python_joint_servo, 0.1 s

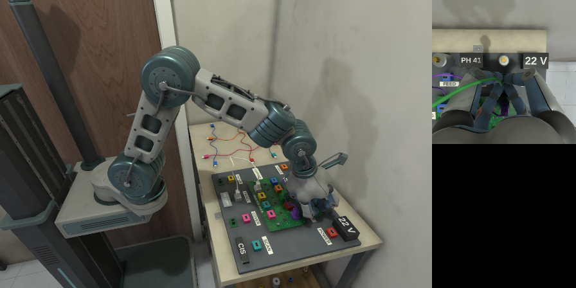R joints 47 -28 21 106 -9 31 121, 634 -234 52, 39 0 -92, -65 -71 -27, 12, tips 0 -17 156, 13 0 155, 0 13 156, -13 0 156. Torso joints 543. Base. Camera 295 -598 562, 14 82 -56, 98 -20 -5
arm.servo_j([0.828, -0.496, 0.371, 1.846, -0.149, 0.543, 2.119])
arm.gripper.move(0.012)
arm.move_thumb(0.000, -0.017, 0.156)
arm.move_index(0.013, 0.000, 0.155)
arm.move_middle(0.000, 0.013, 0.156)
arm.move_ring(-0.013, 0.000, 0.156)
torso.move(0.543)
base.move(0.000, 0.000, 0.000)

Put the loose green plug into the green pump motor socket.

arm.servo_j([0.827, -0.492, 0.343, 1.846, -0.152, 0.582, 2.125])
arm.gripper.move(0.030)
arm.move_thumb(0.000, -0.026, 0.157)
arm.move_index(0.026, 0.000, 0.158)
arm.move_middle(0.000, 0.025, 0.158)
arm.move_ring(-0.025, 0.000, 0.158)
